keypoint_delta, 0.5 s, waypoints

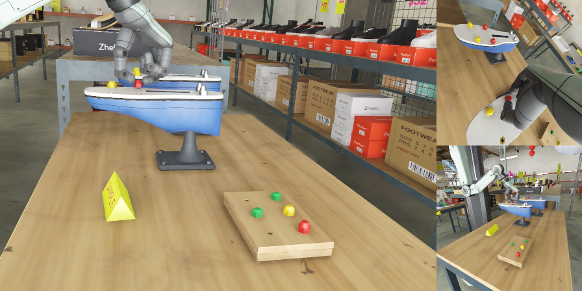R -160 133 847, -10 99 -10, 72 15 68, 8, tips 23 37 129, 24 76 131, 8 53 88, -14 48 79. Base. Camera 297, 2 29 96, 100 -6 0

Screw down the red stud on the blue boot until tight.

R490500506544500479504500505t500499499i500500500m500500501r500500500 B500500500
